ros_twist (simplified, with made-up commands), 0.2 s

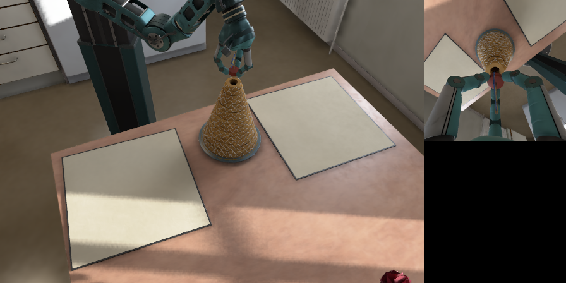R 243 530 320, 0 -1 -100, -70 -72 0, 26, tips 0 -21 152, 19 11 152, -18 10 152. Base. Camera 1029 549 948, -63 -7 -78, -11 99 0

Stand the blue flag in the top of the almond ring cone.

twist: {linear: {x: 0.000, y: 0.001, z: -0.036}, angular: {x: 0.00, y: 0.00, z: 0.00}}
gripper: {position: 0.012}
thumb: {thumb_x: 0.000, thumb_y: 0.000, thumb_z: 0.000}
index: {index_x: 0.000, index_y: 0.000, index_z: 0.000}
middle: {middle_x: 0.000, middle_y: 0.000, middle_z: 0.000}
cmd_vel: {linear: {x: 0.000, y: 0.000}, angular: {z: 0.00}}
